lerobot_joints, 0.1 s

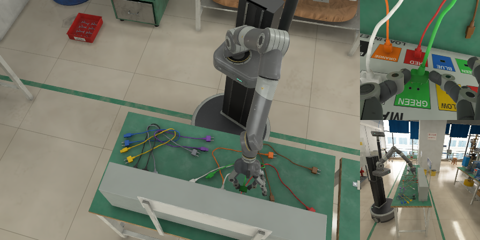R joints -58 41 -25 100 -138 -26 73, 581 417 984, 32 22 -92, -56 83 0, 30, tips 0 -28 175, 30 92 177, 0 26 178, -30 92 177. Torso joints 842. Base. Camera 1091 554 2471, -35 -35 -87, -64 77 -5
{"j1.pos": -58.5, "j2.pos": 40.9, "j3.pos": -24.8, "j4.pos": 100.3, "j5.pos": -137.7, "j6.pos": -25.6, "j7.pos": 73.5, "grip.pos": 20, "thumb_x.pos": 0.0, "thumb_y.pos": -27.8, "thumb_z.pos": 175.3, "index_x.pos": 30.3, "index_y.pos": 92.0, "index_z.pos": 177.0, "middle_x.pos": 0.0, "middle_y.pos": 25.8, "middle_z.pos": 177.5, "ring_x.pos": -30.3, "ring_y.pos": 91.7, "ring_z.pos": 177.0, "t1.pos": 842.2, "forward.pos": 0.0, "left.pos": 0.0, "turn_left.pos": 0.0}

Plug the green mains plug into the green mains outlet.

{"j1.pos": -58.0, "j2.pos": 42.3, "j3.pos": -25.1, "j4.pos": 98.0, "j5.pos": -137.3, "j6.pos": -26.5, "j7.pos": 74.0, "grip.pos": 10, "thumb_x.pos": 0.0, "thumb_y.pos": -10.2, "thumb_z.pos": 169.0, "index_x.pos": 30.3, "index_y.pos": 93.9, "index_z.pos": 176.6, "middle_x.pos": 0.0, "middle_y.pos": -0.4, "middle_z.pos": 167.3, "ring_x.pos": -30.3, "ring_y.pos": 93.8, "ring_z.pos": 176.6, "t1.pos": 842.3, "forward.pos": 0.0, "left.pos": 0.0, "turn_left.pos": 0.0}
